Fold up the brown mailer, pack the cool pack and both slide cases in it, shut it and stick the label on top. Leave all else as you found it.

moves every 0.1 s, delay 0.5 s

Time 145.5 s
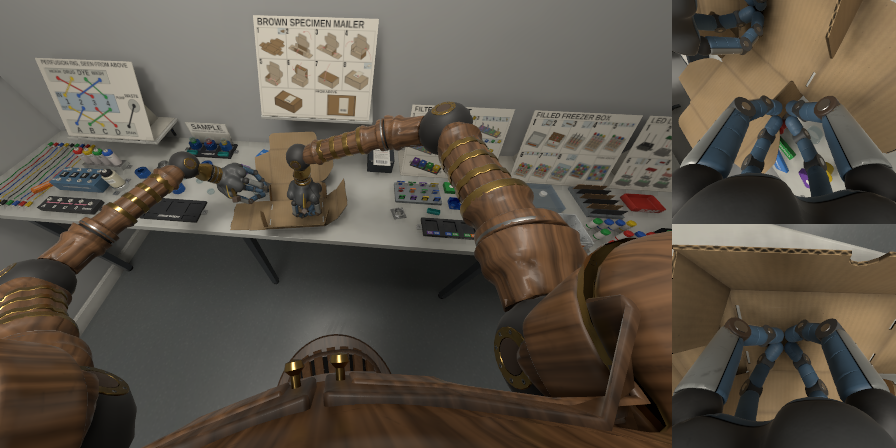C556 R469687393500600500422500563010t500486673i515500673m500515673r485500673e560574363 L424670407558575533489547413015t500518678i517500679m500483679r483500679e349610285 E492556

L481486483501498499500t500503500i503500500m500494500r497500500e484497478
L472480472501495499500t500506500i506500500m500490500r493500500e476494466
L474480468500492499500t500503500i503500500m500495500r496500500e476493463
L484482476501499497500t500508500i509500500m500493500r491500500e485499471
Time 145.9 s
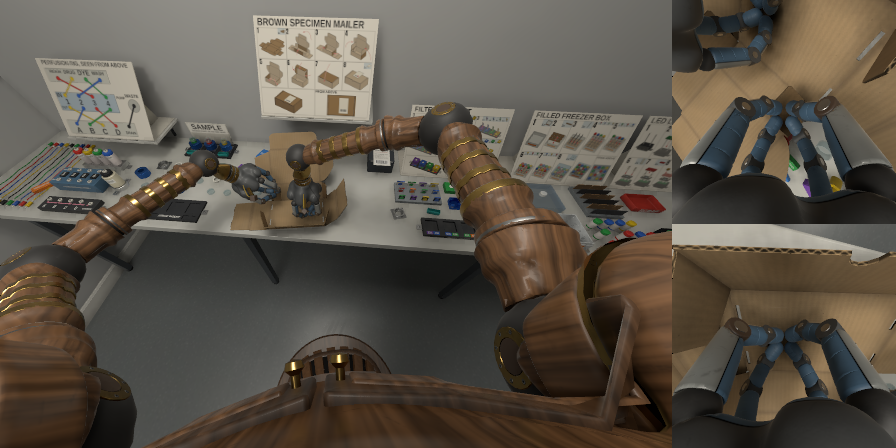C556 R469687393500600500422500563010t500486673i515500673m500515673r485500673e559574363 L434674409552579533491543410015t500518678i517500679m500483679r483500679e352608292 E492556

L492484486503508493500t500503501i504500501m500498501r496500501e495508482
L496486493504512491500t500507501i508500501m500494501r492500501
L496486496504513490500t500503500i504500500m500497500r497500500
L497487497505514489500t500508500i508500500m500492500r492500500
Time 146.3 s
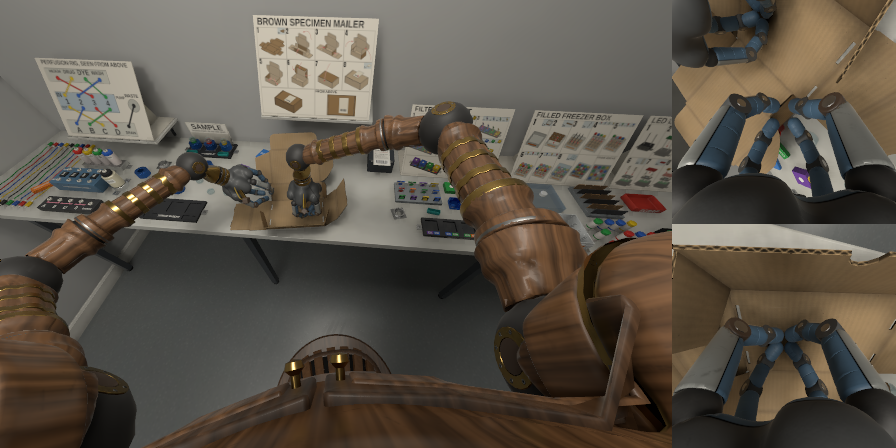C556 R469687393500600500422500563010t500486673i515500673m500515673r485500673e560574363 L426668402550579537497544410030t500524678i523500678m500474678r477500678e346605284 E492556

L498487497505515489500t500502500i502500500m500499500r499500500
L499488498505514490500t500506500i506500500m500494500r494500500
L500488500505513490500t500502500i502500500m500498500r497500500
L501489501504511487500t500507500i508500500m500492500r492500500e513512512
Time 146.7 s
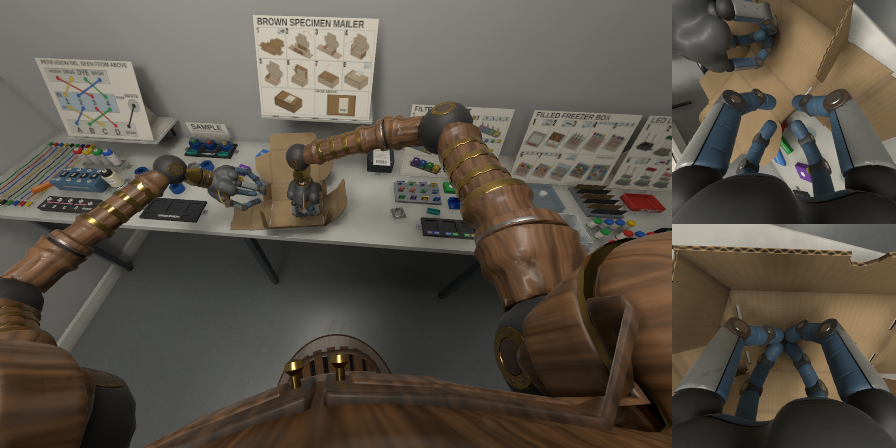C556 R469687393500600500422500563010t500486673i516500673m499515673r485500673e560574363 L422661396561571535493549413042t500531679i531500679m500469679r469500679e342607274 E492556

L501490502502508485500t500502500i502500500m500498500r498500500
L503491503501505484500t500506500i507500500m500493500r493500500
L505491505501504483500t500502500i502500500m500498500r498500500
L507491508501504483500t500507500i507500500m500493500r493500500
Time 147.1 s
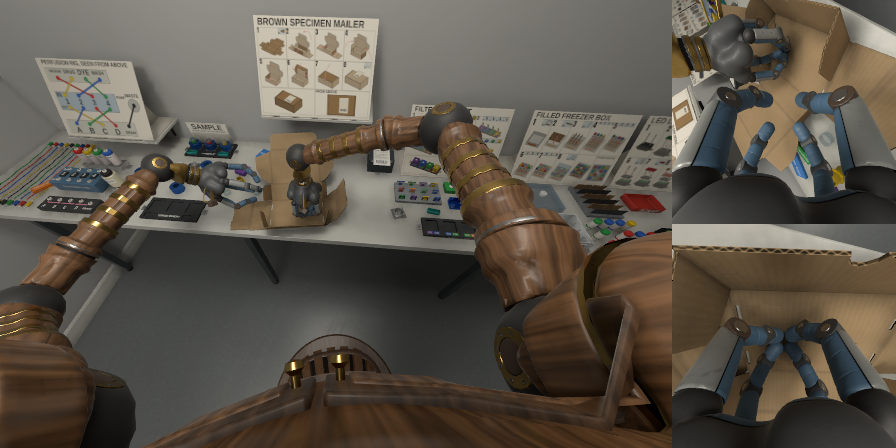C556 R469687393500600500422500563010t500485673i516500673m499515673r485500673e560574363 L421655394577558525483557420053t500537679i536500679m500464679r464500679e346615274 E492556

L508492510501504483500t500502500i502500500m500498500r498500500
L510493511501504483500t500506500i507500500m500493500r493500500
L512493513501504482500t500502500i502500500m500498500r498500500e525507528
L513493515501504482500t500507500i507500500m500493500r493500500
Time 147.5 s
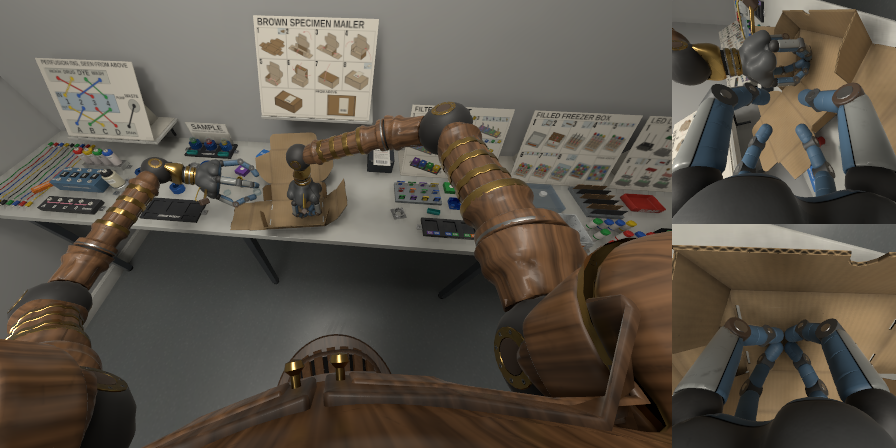C556 R469687393500600500422500563010t500485673i516500673m499515673r485500673e560574363 L422650395591538517488563423064t500542679i542500679m500458679r458500679e352621278 E492556

L513493515501503484500t500511500i511500500m500489500r489500500
L509496509501502490500t500515500i516500500m500484500r484500500
Lt500517500i518500500m500482500r482500500
Lt500517500i518500500m500482500r482500500
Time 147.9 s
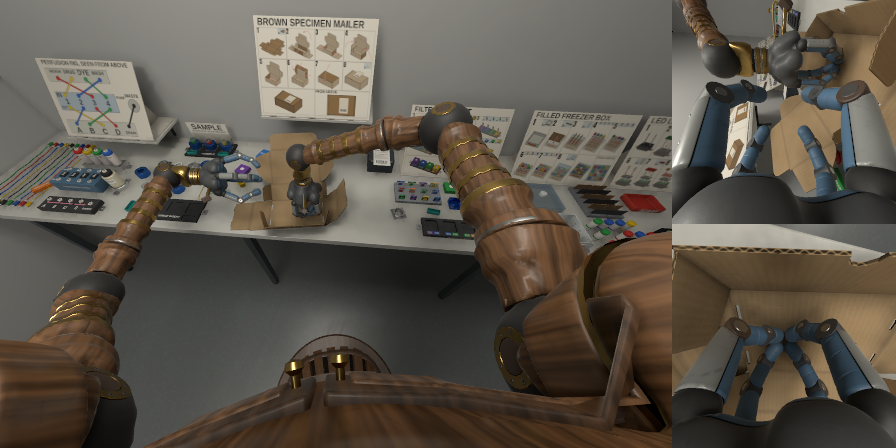C556 R469687393500600500422500563010t500485673i516500673m499515673r485500673e560574363 L425646399598513512500566425075t500548679i547500679m500453679r453500679e361628286 E492556

L501500499t500517500i518500500m500482500r482500500
Lt500517500i518500500m500482500r482500500
Lt500517500i518500500m500482500r482500500
L502500500t500517499i518500499m500482499r482500499
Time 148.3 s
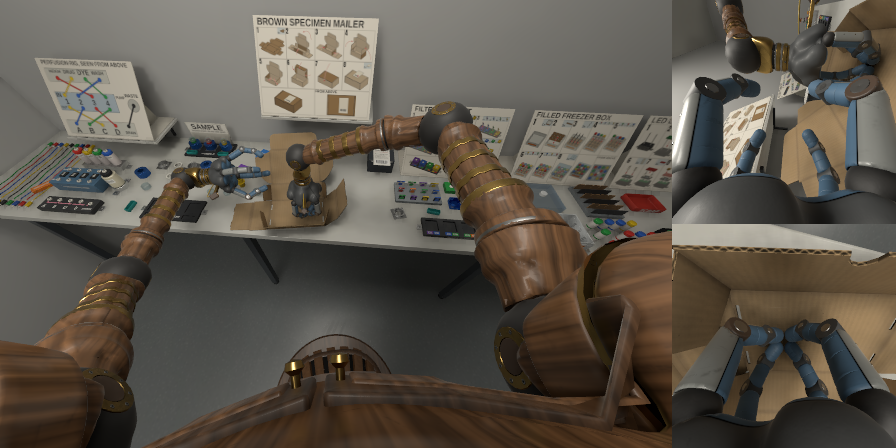C556 R469687392500600500422500563010t500485673i516500673m499515673r485500673e559574363 L429643404600493507510566426102t500561679i560500679m500440679r440500679e371629296 E492556

L502500500t500513499i514500499m500486499r486500499
L502500500
Lt500503500
Lm500499500
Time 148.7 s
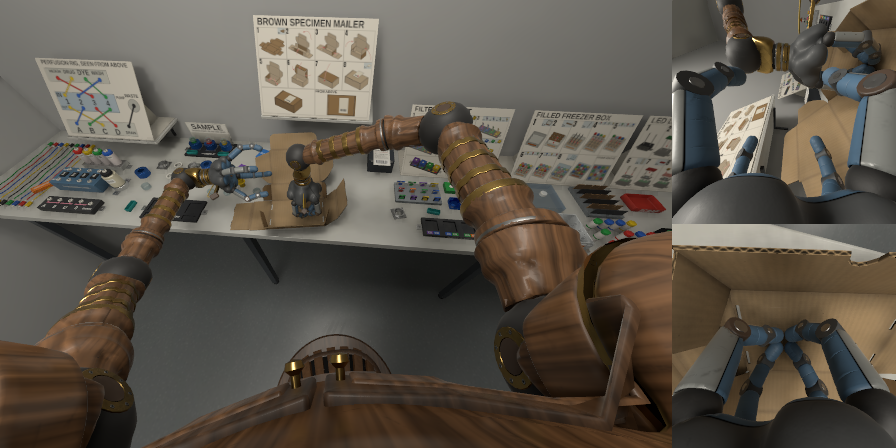C556 R469687393500600500422500563010t500485673i516500673m499515673r485500673e559574363 L429643404600494508510566426147t500584679i583500679m500417679r417500680e371630296 E492556

hold
hold
L506504502499500497500t500504500i504500500m500496500r496500500
L511509504498500495500t500509500i510500500m500490500r490500500
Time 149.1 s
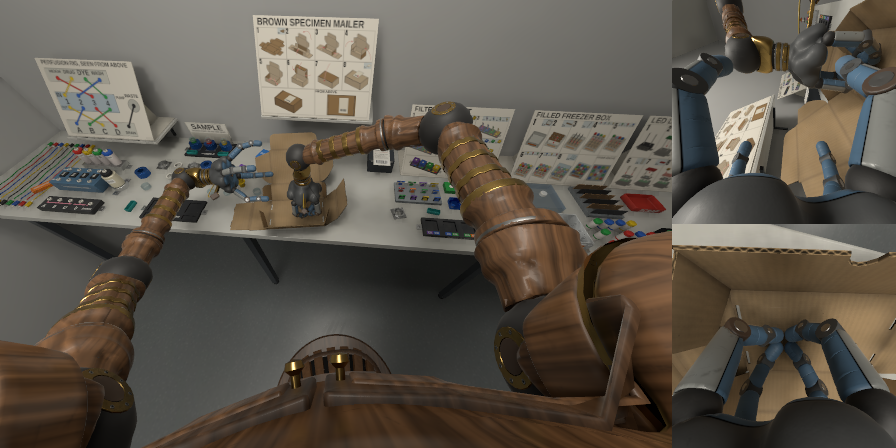C556 R469687393500600500422500563010t500485673i516500673m499515673r485500673e559574363 L429643404600494508510566426178t500599679i599500679m500401679r401500679e371630297 E492556

L509515502495500496500e519509507
L504517497492499498500t500505500
L502513491493499499500
L501504487
L502499483501501500500
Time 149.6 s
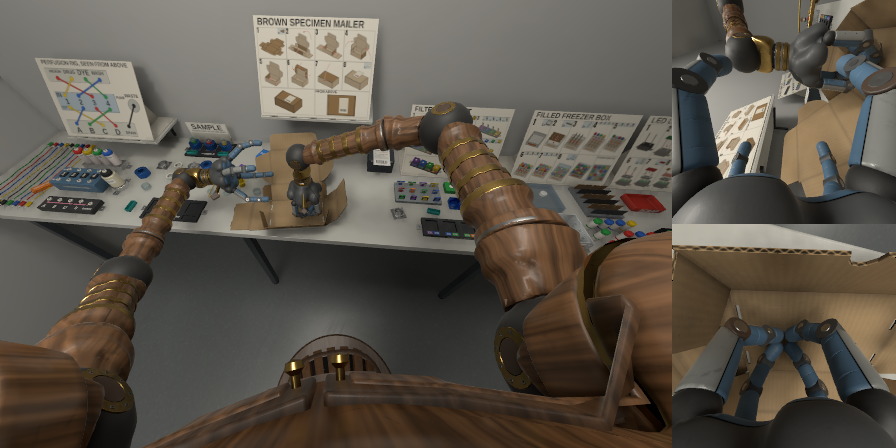C556 R469687393500600500422500563010t500485673i516500673m499515673r485500673e560574363 L430644405599492508511566425181t500601679i600500679m500400679r400500679e372630297 E492556

L503499480502501501500
L503500479502500500500
L503502479502500500500t500496500i497500500m500504500r502503499
L502506482506500500500t500494502i492500503m500508503r506503502e499508487
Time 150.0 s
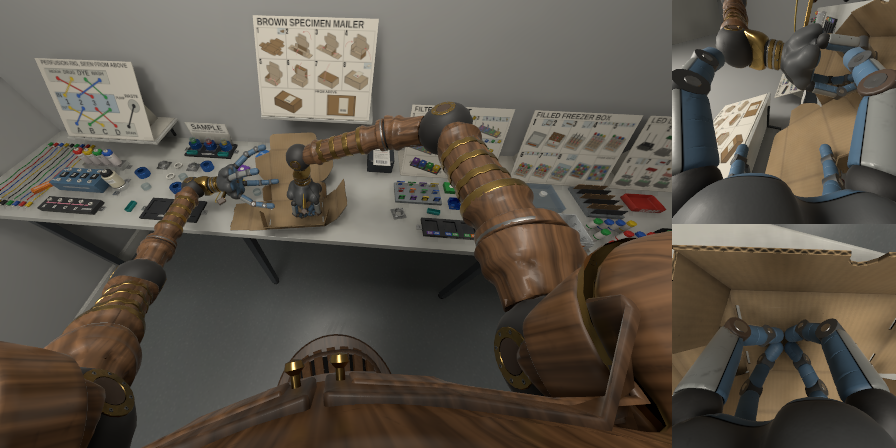C556 R469687392500600500422500563010t500485673i516500673m499515673r485500673e559574363 L432650404599488509514558420195t500610679i609500678m500391678r391500679e376635296 E492556

L502509486509501501500t500487503i481500505m500519505r516503504
L502509491507501502500t500478504i466500505m500534505r531502505
L502507497502500504500t500468503i451500502m500549502r548501502
L502506500500500505500t500473500i457500498m500543498r543501498
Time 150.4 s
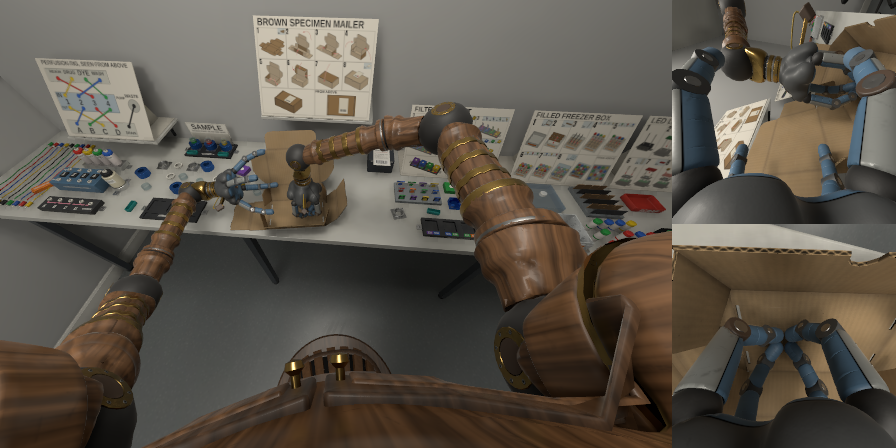C556 R469687393500600500422500563010t500485673i516500673m499515673r485500673e559574363 L433649396599489509514561422195t500610679i609500678m500391678r393497679e375640288 E492556

L502505500501500505500t500479497i469500494m500530494r531501494
L502504500501500504500t500504495i516500495m500483495r484500495
L502504500500500505500t500505495i521500498m500479498r476500497
L504505500500501505500t500513496i525500499m500475499r464501497
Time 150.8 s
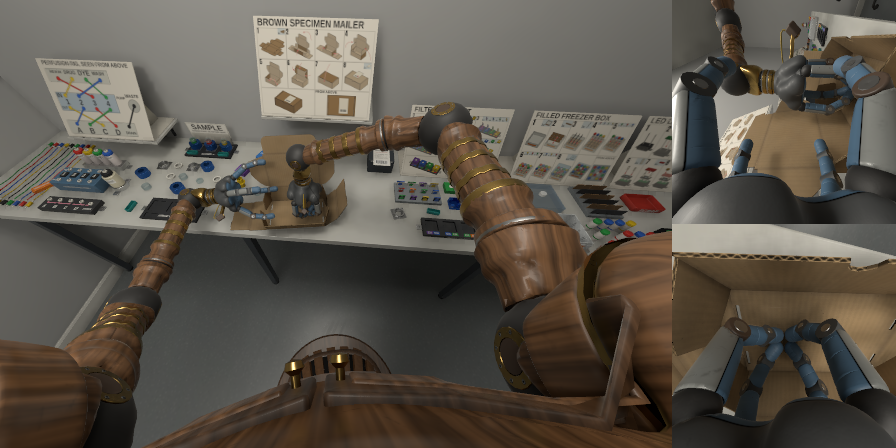C556 R469687393500600500422500563010t500485673i516500673m499515673r485500673e559574363 L433652390599490508513569428162t500592683i590500683m500411683r411499684e374644282 E492556

L506508501500501504500t500499497i501500499m500499499r481504497
L506509502499501504500t500503499i502500500m500499500r480506497
L507509502498501503500t500504500i502500500m500499500r481506497
L508508502498501502500t500506501r480507498
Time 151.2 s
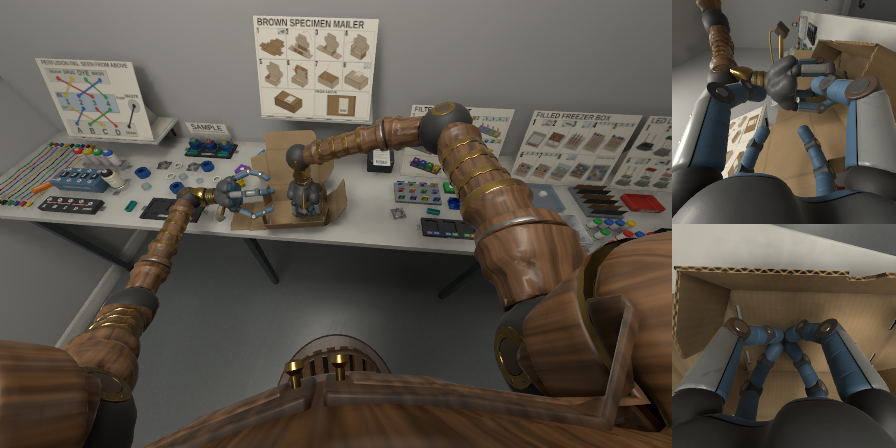C556 R469687393500600500422500563010t500485673i516500673m499515673r485500673e559574363 L433655390600496508508570429097t500565681i551500680m500449680r452499680e373643282 E492556

L508508502498501501500t500505501r481509499
L507508501497501500500r483511499
Lt500503501r485513499
Lr486514499
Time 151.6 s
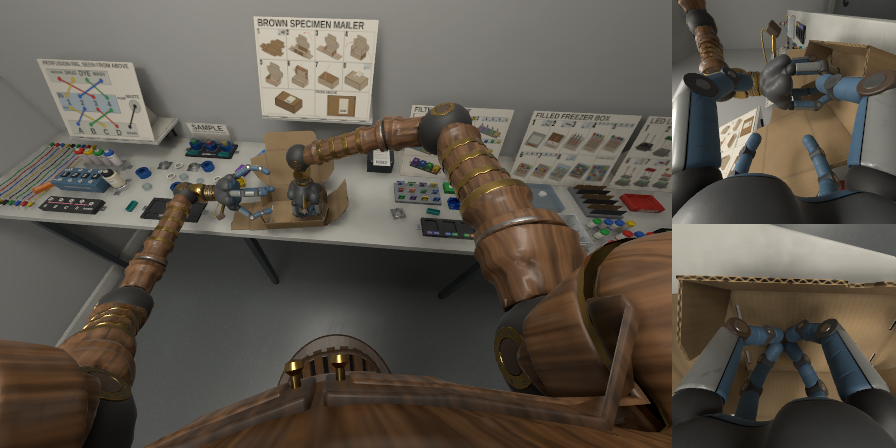C556 R469688393500600501422500563011t500485673i516500673m499516674r485500674e559574364 L434655391600506508501572430119t500570676i569500679m500431679r433493678e371641283 E492556

Lr487515500
Lt500501501r488516500
R502509498 Lt500499501i498500500m500501500r496514501
R499498499500501500500 Lt500495500i493500499m500506499r506509500
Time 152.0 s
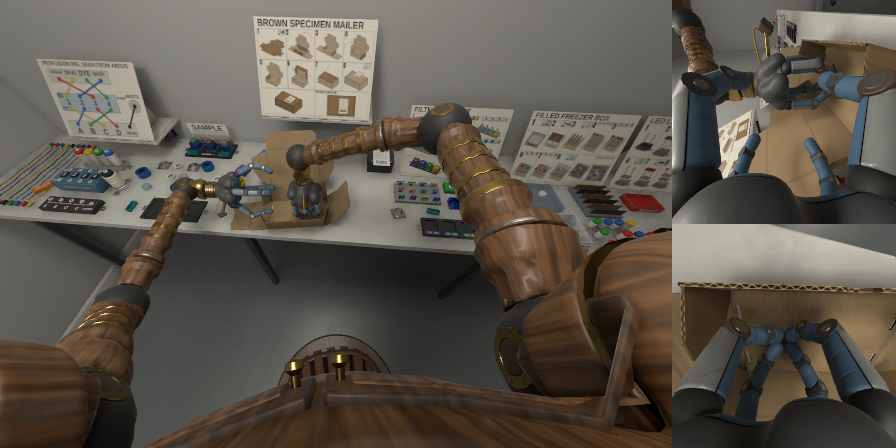C556 R469687393500600500422500563011t500485673i516500673m499516674r485500674e559574364 L435655392599513508496573431126t500574678i573500679m500428679r425491677e369640283 E492556

R496484500500503500500 Lt500491499i488500499m500512499r512507499
R498467501499506502500e506483501 L504507498t500492499i489500499m500511499r510507499
R503453500499508504500t500498501i503500501m500503501r497500501e515474501 Lt500498500i497500500m500503500r500507500
R508449499499509504500r498500501e522473499 Lt500504500i504500500m500496500r491506501e503499504
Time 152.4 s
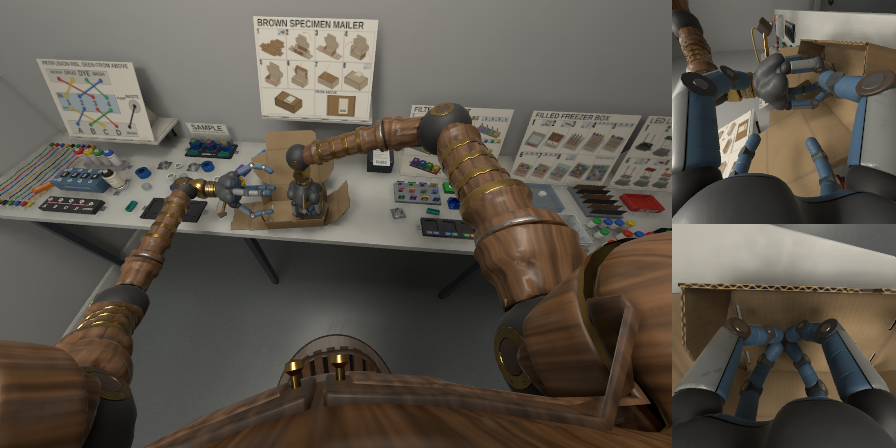C556 R468687393500600500422500563011t500485673i516500673m499516674r484500674e559574364 L435655392599513508496573432127t500575679i573500679m500428679r424493679e369639283 E492556

R507467498499506503500m500501501e514484499 L503503497498500497500t500506500i506500500m500494500r487506501
R503488499e503498500 Li506500500m500494500r487506501
Re499505500 Lt500505501i504500501m500495501r489505501
R500501500500500500500 Li503500501
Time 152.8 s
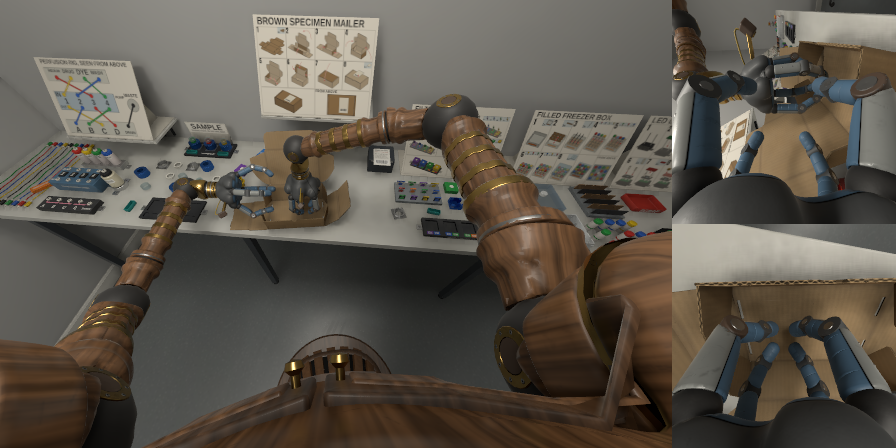C556 R468678392498600500427499568029t500475679i524500678m500524678r476500678e561570363 L436656391599512508496572431106t500564678i562500678m500439678r444494677e370639281 E492556

Li502500500r489506500
R501500500 Li502500500m500499500
Lt500503500m500499500
L501499499500500500500
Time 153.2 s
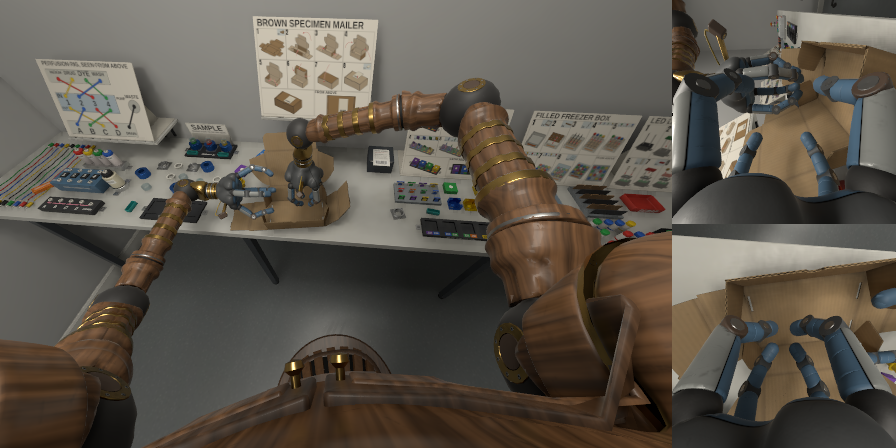C556 R469667393495600499432497573031t500475679i526500678m500526679r474500679e567562363 L436656391599511508497572430114t500567678i568500678m500433678r440495678e369640282 E492556

R501499499
R501499499
hold
hold
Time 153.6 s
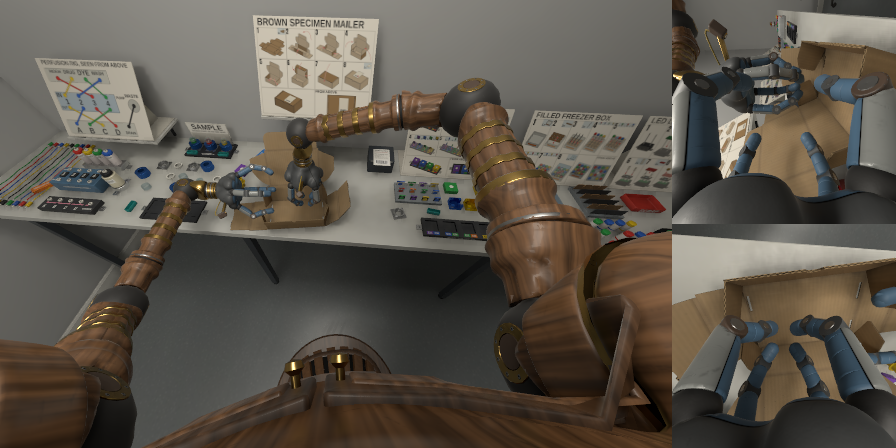C556 R469667393495600500432497573031t500475679i526500678m500525679r474500679e567562363 L436656391599512508497572430119t500569679i570500679m500430679r439494678e369639281 E492556

R504490499500502501500 L503505499498500497500
R507480500499505503500 L504507499497501496500m500499500
R511476501498508505500 L505507499
R515479501497512507500e529494495 L504507499
R518482501495514509500
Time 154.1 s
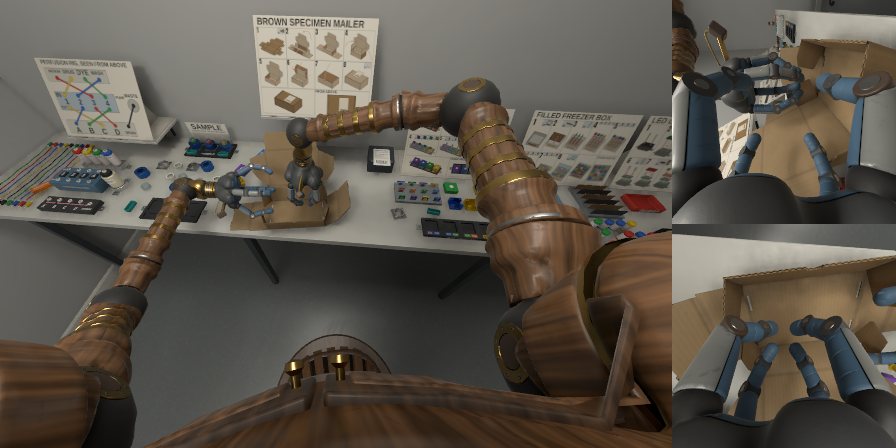C556 R469667392495600500432497573031t500475679i526500678m500525679r474500679e567562363 L436655391599513508496573431122t500571679i571500679m500430679r434497678e369639281 E492556

R520485501494514510500i499500500r501500500 Lt500503500
R522488501494515510500
R524489501495515510500
R525491501495515510500e542508485
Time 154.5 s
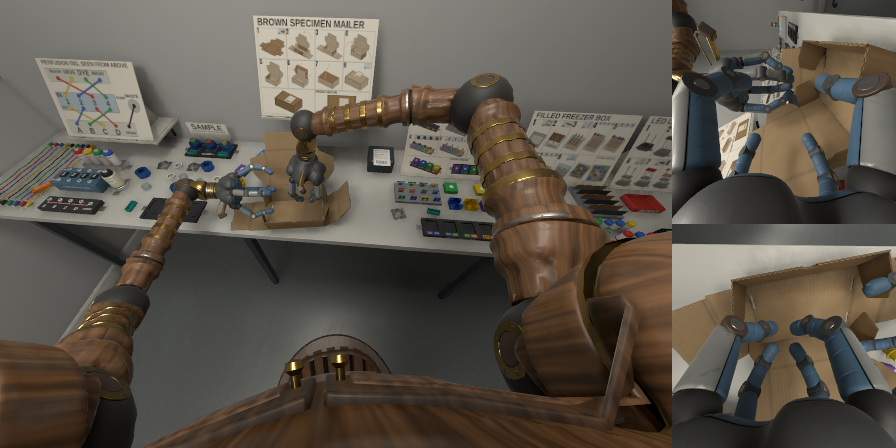C556 R471660393491600499437495578031t500475679i526500678m500525679r474500679e573560362 L436656391599511507497572431121t500570679i571500679m500429679r437494678e370640282 E492556

R526492500494514510500e539510484
R527494500494514510500e539513482
R527496500494515510500e540516479
R526497500494515510500e536517479
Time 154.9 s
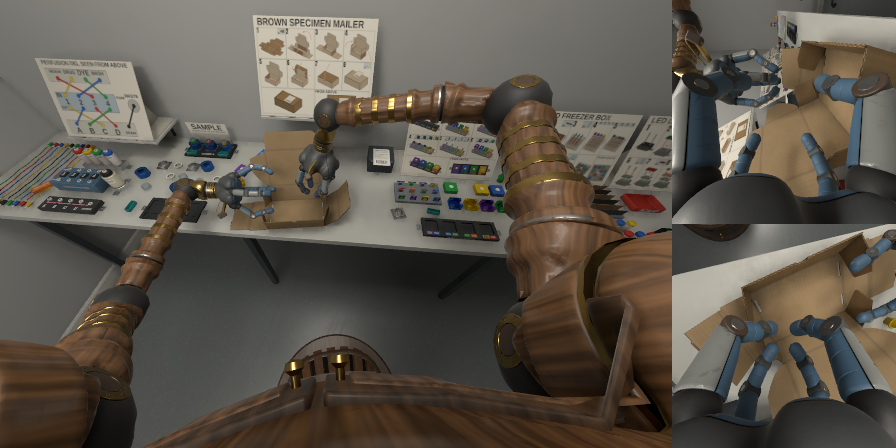C556 R479653393477597495456494590031t500475679i525500679m500525679r475500679e589560358 L436656391599512508497572431120t500569679i571500679m500429679r438494678e369640282 E492556

R526499501494514510500t500501499m500498499r501500499e535519477
R528502500492513510500t500501500m500499500r500499500e531524477
R531503501490512510500r500499500e529525476 L502506499498500497500
R533507501489511510500r500500501
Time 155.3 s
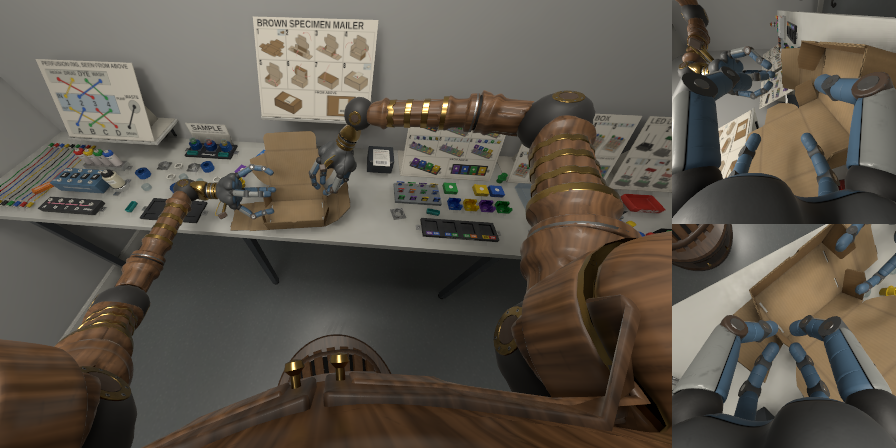C556 R489649394461592495478497598031t500475679i525500678m500525679r475500679e608564351 L435656391599512508497572431120t500569679i571500679m500429679r438494678e369640282 E492556

R534509501489511509500
R534512501489512509500
R532514500489512509500e519529473
R528515499489511509500e515527475
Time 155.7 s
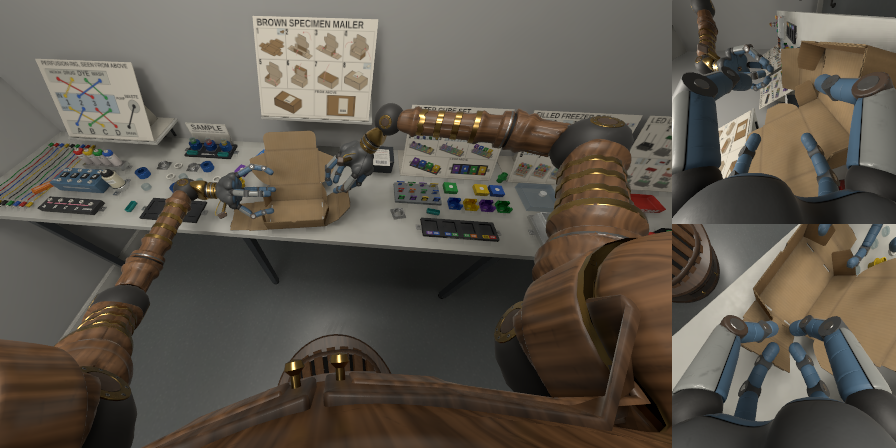C556 R500648394447585496500505600029t500475679i525500678m500525679r476500678e624571341 L435656391599512508497572431120t500569679i571500679m500429679r438494678e369640282 E492556

R523516499489511509500
R515518498489511510500
R507520497488511510500
R499525495488509510500
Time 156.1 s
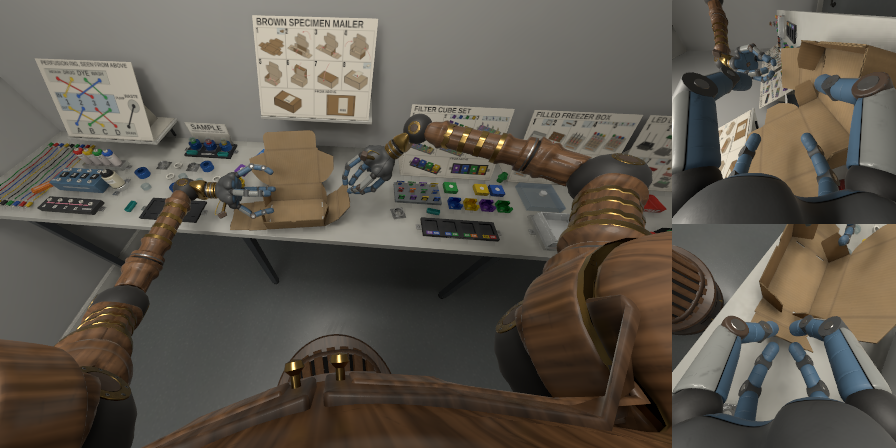C556 R514651395434575493516523596029t500476679i525500678m500525679r476500679e635583329 L435656391599512508497572431120t500569679i571500679m500429679r438493678e369640282 E492556

R491530493489508510500e490538489
R480531494491506508500e485533496
R473526495494504505500e483526502
R480514497e488514504
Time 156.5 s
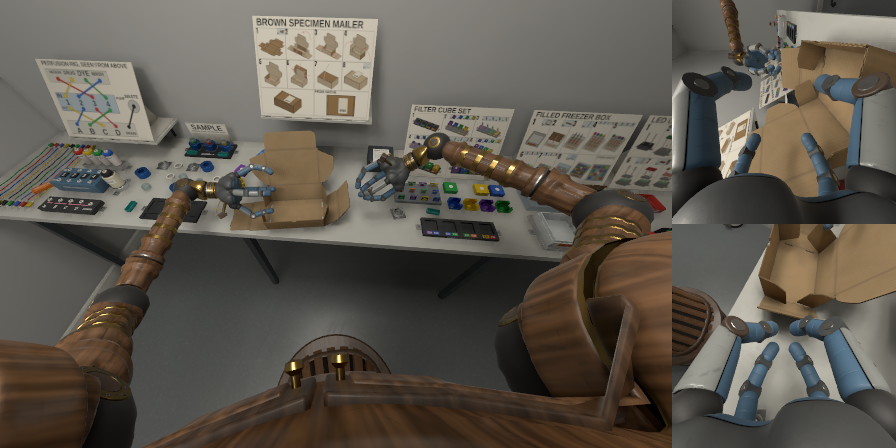C556 R524658395423563493527541587029t500476679i525500678m500525679r476500679e641596317 L435656392599512508497572431120t500569679i571500679m500429679r438494678e369640282 E492556

Re495504503
R500499499500500500500
hold
R498500499
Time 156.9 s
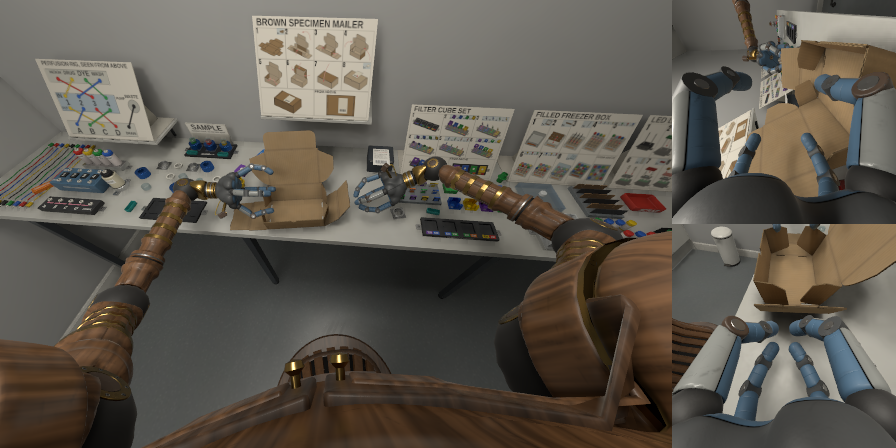C556 R520670392414551494529559575029t500476679i525500678m500525679r476500679e637612312 L435656392599512508497572431120t500569679i571500679m500429679r438494678e369640282 E492556

R488498499
R476495498e492497512
R471491498e492493516
R472488498500500498500
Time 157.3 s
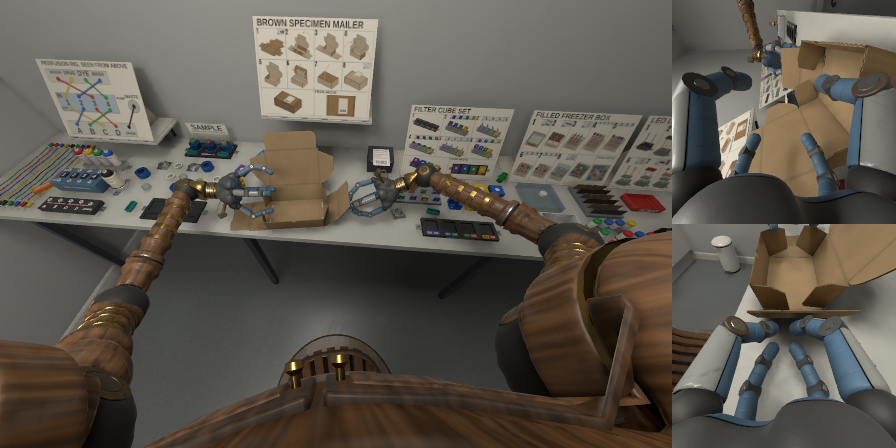C556 R515674392413549494529562573029t500476679i525500678m500525679r476500679e635616313 L435656392599512508497572431120t500569679i571500679m500429679r438493678e369640282 E492556

R472488497501500495500
R471489497501500493500
R470491497501500491500
R472493498501501491500e485464532
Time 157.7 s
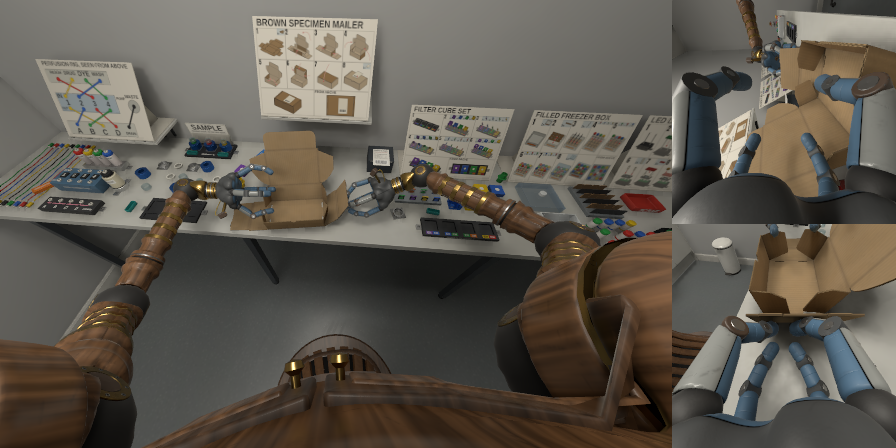C556 R510673391413548493529562573029t500476679i525500678m500525679r476500679e633616315 L435656392599512508497572431120t500569679i571500679m500429679r438494678e369640282 E492556

R482495498501501494500e489476521
Re495492508
R500500499i499500500
hold
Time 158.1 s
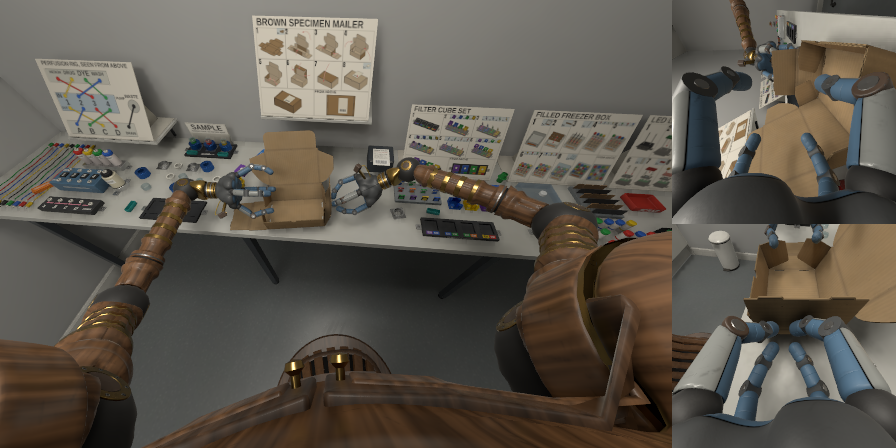C556 R498668390416554493533560573029t500476679i525500678m500525679r476500679e630608324 L435656392599512508497572431120t500569679i571500679m500429679r438493678e369640282 E492556

hold
hold
L503509498498500499500t500492499i488500499m500512499r503507500
L504511497498500501500t500481497i472500496m500529496r517507497
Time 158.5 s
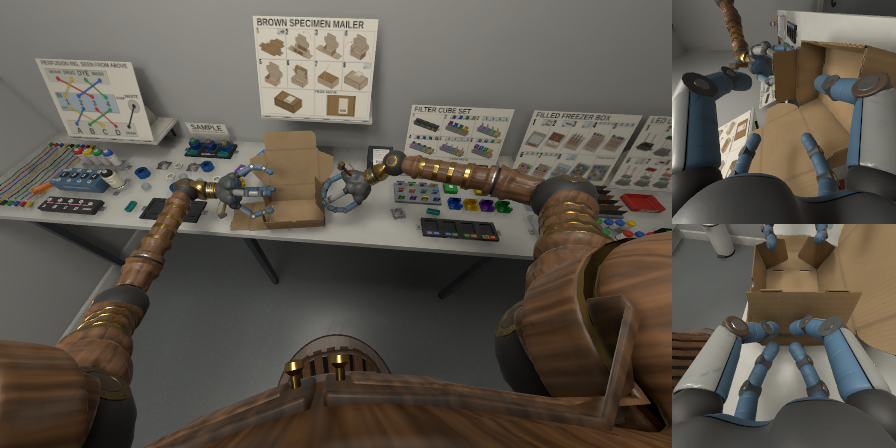C556 R491667390421562495539555574028t500476679i525500678m500525679r476500679e627597333 L435656392599512508497572431120t500569679i571500679m500429679r438493678e369640282 E492556

L504512497498500502500t500473493i458500489m500542489r530507491
L504511497498500502500t500469490i454500483m500547482r536506485
L504508497499501502500t500477492i468500487m500532487r526504489
L502503497499501502500t500489498i488500497m500512497r513502497
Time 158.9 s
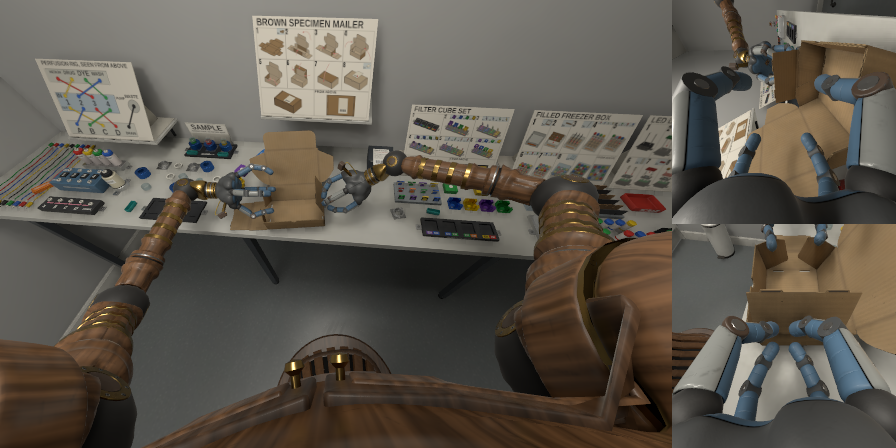C556 R491667390421561495538556574028t500476679i524500678m500525679r476500679e627597332 L435656391599512508497572431119t500568679i571500679m500429679r439493678e369640282 E492556

L501500498500500503500t500503504i506500506m500494506r496500505
L501500498500500503500t500516508i523500512m500476512r478500511
L501500498500500502500t500522508i532500512m500468512r468500512
Lt500520506i526500508m500474508r469501510
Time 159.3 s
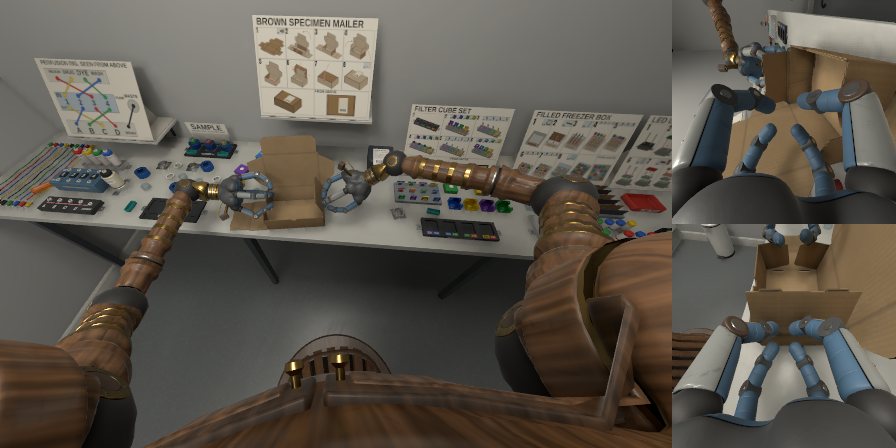C556 R491667389421561495538556574029t500476679i524500678m500525679r476500679e627597332 L437660390598518508493571430036t500533670i523500666m500477666r476499667e369640280 E492556

Lt500515504i515500504m500485504r470503507
Lt500512503r473505505
Rt500499501 Lr475506504
Lt500507501r477507502
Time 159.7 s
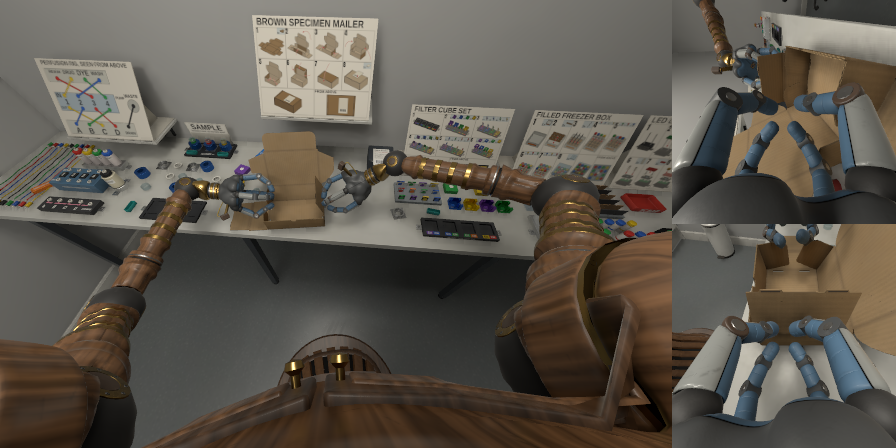C556 R491667389421561495538555574029t500476679i524500678m500525679r476500679e627597332 L437661390597522507489570429047t500537674i530500673m500470673r475498671e368639280 E492556

Lr478508501
hold
Lt500503500r480509501
Lt500502500r480510501
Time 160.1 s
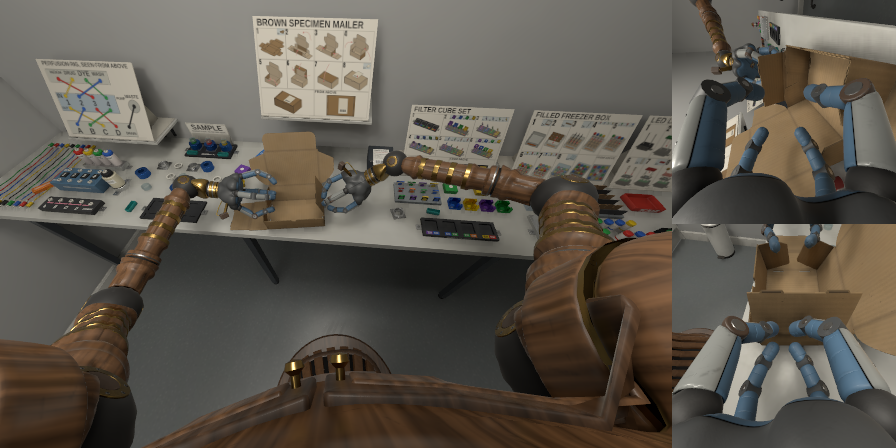C556 R490667390421561495538556574029t500476679i524500678m500525679r476500679e627597333 L437659390597524508488571430083t500552679i551500679m500450679r455495678e366638281 E492556

Lt500501500r481511501
Lr481512501
Lt500500499r481513501
Rt500500499 Lr481513501
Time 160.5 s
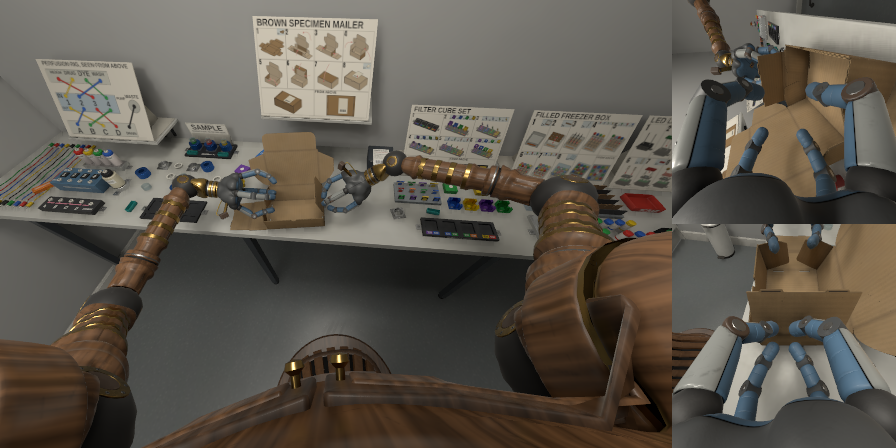C556 R490667390421561495538556574029t500476679i524500678m500525679r476500679e626598333 L437659391596525508488571431086t500555680i551500679m500449679r450494679e366638281 E492556

Lt500499500r481514501
Lt500502500r485513501
Lt500497500i495500499m500505499r501506500
Lt500493498i490500497m500510497r509504497
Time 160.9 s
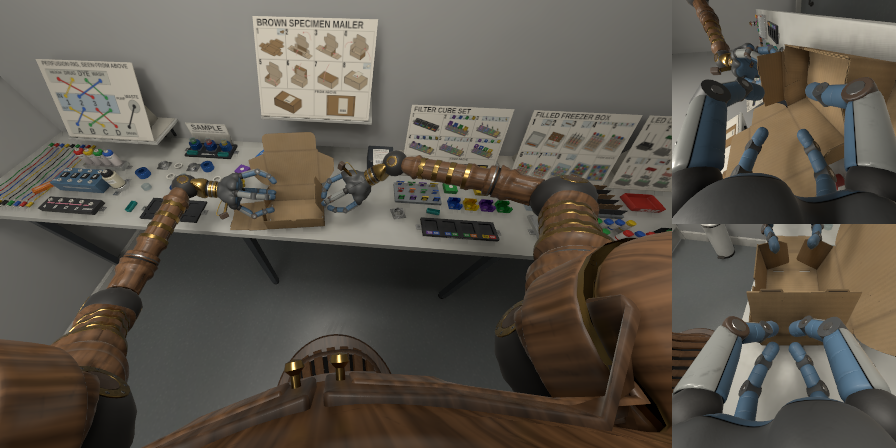C556 R490667390421561495538556574029t500476679i524500678m500525679r476500679e626598333 L436659391596525509488572431085t500554679i551500679m500449679r449495679e366638280 E492556

Rt500500501 Lt500493498i490500497m500510497r509503497
Lt500497500i496500499m500504499r500503500
Lt500502501i502500501m500498501r492503502
Lt500504502i505500502m500495502r489503504
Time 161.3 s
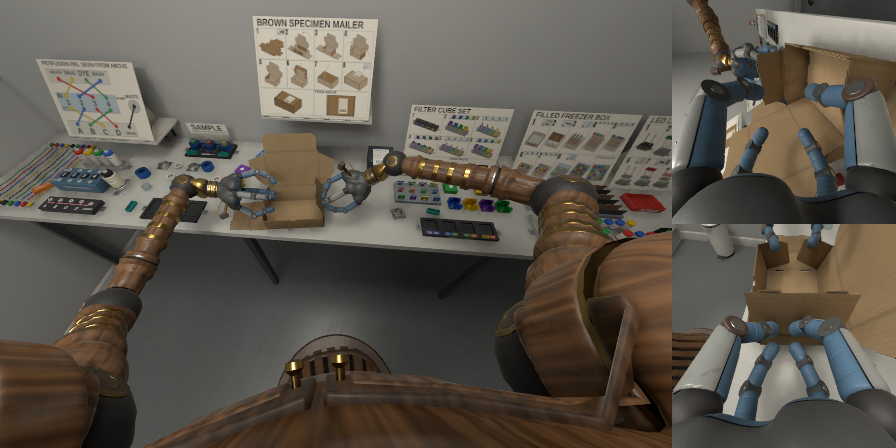C556 R490667390421561495538556574029t500476678i524500678m500525679r476500679e626598333 L436659391596525509488572432084t500553679i551500679m500449679r450497679e366638280 E492556

Lt500504501i505500501m500495501r489504503
Rt500499500 Lt500504501i504500501m500496501r489504503
Lt500504501
L501505499499500499500t500496499i489500498m500511498r502504500
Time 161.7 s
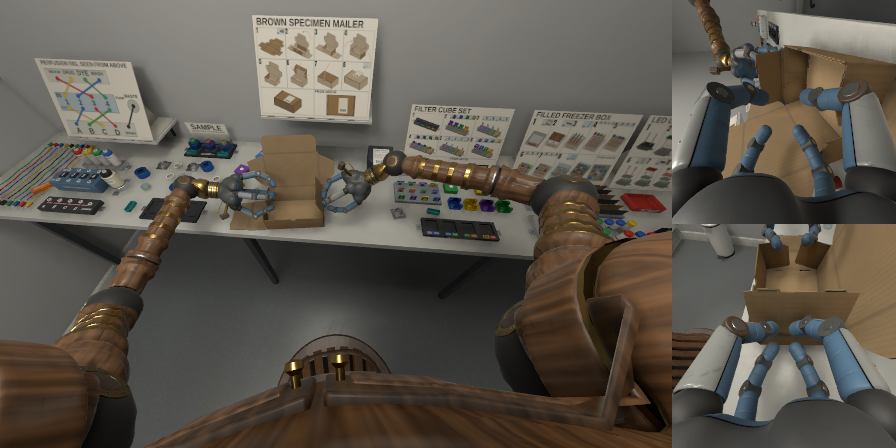C556 R491667390421561495538556574029t500476679i524500678m500525679r476500679e627597332 L437660390597524508488570430066t500544677i542500676m500458676r464496675e367638280 E492556

L501509498499500501500t500486495i475500492m500525492r516504494
L501511498499501502500t500476490i462500483m500537483r529504485
Rt500499501 L501509498499501502500t500477489i464500481m500536481r530503483e499495506
L501505498499501502500t500484494i477500489m500523489r520501490
